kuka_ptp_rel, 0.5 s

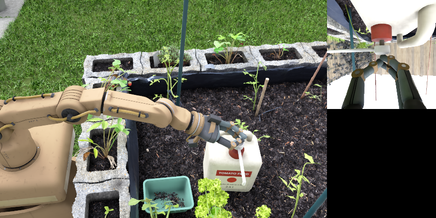R joints 9 65 38 0 13 -97, 691 -95 627, 90 -13 -41, 14 99 0, 0, tips 0 -4 119, 10 4 122, -10 2 123. Torso joints 27. Camera 439 -550 1225, 7 70 -71, 99 -11 0

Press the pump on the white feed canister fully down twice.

PTP_REL {A1 -0.01, A2 -1.23, A3 -1.73, A4 -1.50, A5 3.40, A6 -0.20}
GRIP(5.9)
SET_thumb({thumb_x 0.0, thumb_y -12.0, thumb_z 2.3})
SET_index({index_x 0.0, index_y 11.4, index_z 1.6})
SET_middle({middle_x 0.0, middle_y 12.3, middle_z 1.7})
